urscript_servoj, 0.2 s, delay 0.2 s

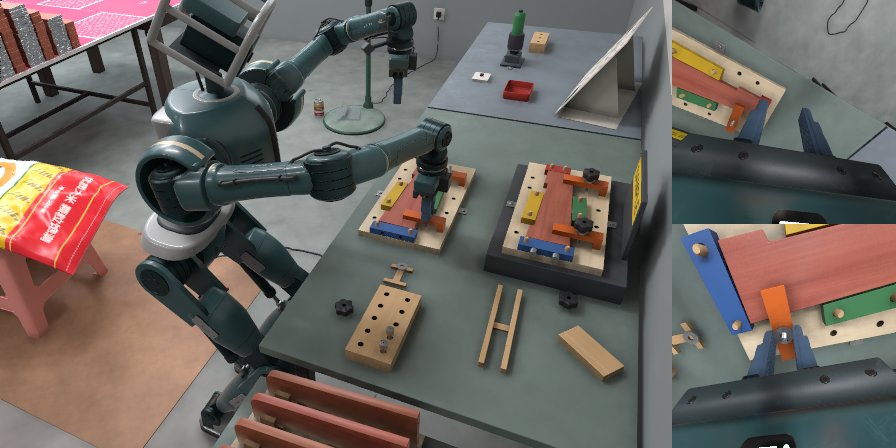R joints 101 -4 -103 63 -74 82 -109, 497 78 838, 0 1 -100, 10 99 1, 23. L joints 131 77 -103 111 -71 112 -134, 351 379 991, 0 0 -100, -17 98 0, 41. Torso joints 252. Base. Camera 643 -985 1605, -27 75 -60, 95 31 -3
servoj([1.7550, -0.0777, -1.8020, 1.0941, -1.2897, 1.4327, -1.9058]) # right
rq_move(202) # right
servoj([2.2906, 1.3521, -1.8011, 1.9414, -1.2420, 1.9559, -2.3309]) # left
rq_move(159) # left
set_torso([0.252])
set_base([0.000, 0.000, 0.0000])

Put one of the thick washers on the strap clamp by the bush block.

rq_move(176) # right
set_base([0.000, 0.000, -0.0003])
